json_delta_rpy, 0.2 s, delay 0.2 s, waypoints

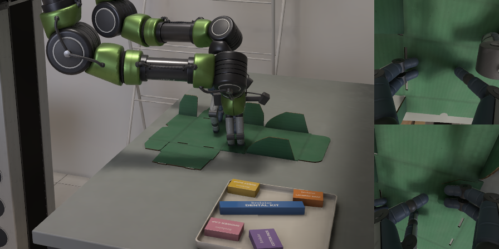R 511 -31 12, 7 24 -97, 17 -96 -23, 24, tips 0 -22 129, 12 21 130, -12 19 129. L 455 54 13, 5 0 -100, -7 -100 0, 62, tips 0 40 139, 12 -39 140, -12 -39 140. Base. Camera 702 -1410 558, -21 91 -35, 97 23 2

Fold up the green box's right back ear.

{"right": {"position": {"x": 0.6, "y": -12.8, "z": 17.4}, "rotation": {"roll": 0.1, "pitch": 0.1, "yaw": 0.0}, "grip": 0.21, "thumb": {"thumb_x": 0.0, "thumb_y": 0.4, "thumb_z": 0.3}, "index": {"index_x": 0.0, "index_y": 0.3, "index_z": 0.4}, "middle": {"middle_x": 0.0, "middle_y": 3.0, "middle_z": 1.9}}, "left": {"position": {"x": -0.6, "y": 0.3, "z": -10.2}, "rotation": {"roll": 0.0, "pitch": -0.3, "yaw": -0.1}, "grip": 0.51, "thumb": {"thumb_x": 0.0, "thumb_y": 2.4, "thumb_z": 0.9}, "index": {"index_x": 0.0, "index_y": 0.1, "index_z": -0.3}, "middle": {"middle_x": 0.0, "middle_y": -1.6, "middle_z": 2.1}}, "base": {"forward": -0.1, "left": 0.3, "turn_left": 0.0}}
